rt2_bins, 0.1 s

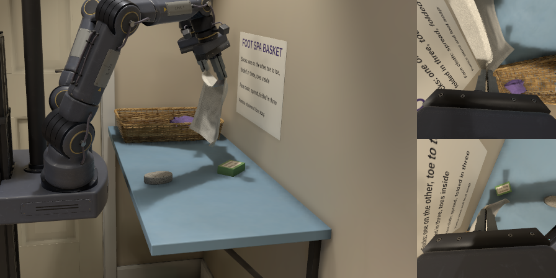R 536 -48 307, 39 0 -92, -81 -48 -34, 3. L 534 152 305, 39 0 -92, -81 47 -34, 4. Base. Camera 49 -1615 538, 27 93 -26, 96 -27 4

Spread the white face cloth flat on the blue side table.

0 128 128 128 128 128 128 255 128 128 128 128 128 128 255 128 128 128
